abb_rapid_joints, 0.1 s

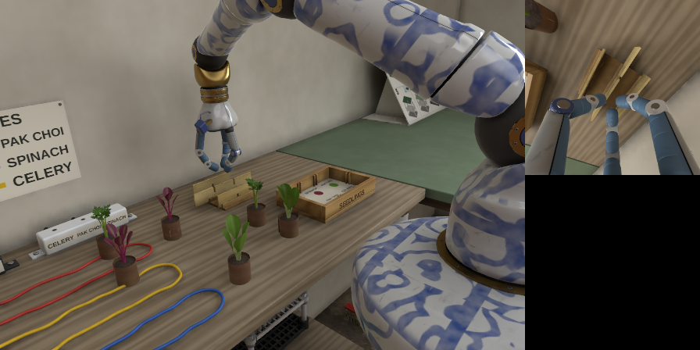R joints -16 55 -35 68 31 66 -20, 644 -26 877, 0 0 -100, 100 1 0, 16, tips 0 -19 145, 12 7 144, -12 7 144. Torso joints 503. Base. Camera -25 502 1186, 66 -65 -37, -71 -70 -5
MoveAbsJ [-16.0,55.2,-35.3,67.8,31.2,66.3,-20.3], vmax, fine, tool0;
g_MoveTo 15.7;
Set_thumb [0.0,-19.2,144.5];
Set_index [12.2,7.3,143.7];
Set_middle [-12.3,7.0,143.7];
Set_torso [503.3];
Set_base [0.0,0.0,0.0];

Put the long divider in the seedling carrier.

MoveAbsJ [-15.6,55.7,-34.8,67.4,31.8,65.5,-20.3], vmax, fine, tool0;
g_MoveTo 28.1;
Set_thumb [0.0,-22.0,146.1];
Set_index [19.0,11.4,146.3];
Set_middle [-18.9,11.1,146.2];
